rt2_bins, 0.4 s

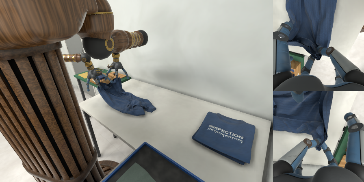R 734 56 173, -9 6 -99, 87 50 -5, 0, tips 0 0 176, 116 0 177, 2 20 176, -116 0 177. L 551 147 171, 15 -17 -97, -87 -48 -5, 1, tips 0 4 178, 115 0 177, -1 -17 179, -116 0 177. Base. Camera -422 -579 694, 83 31 -47, 31 -95 -8

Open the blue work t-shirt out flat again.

0 136 143 109 126 127 131 255 128 128 128 128 128 128 128 128 128 128 128 128 134 144 109 126 138 130 255 128 128 128 128 128 128 128 128 128 128 128 128 128 128 128
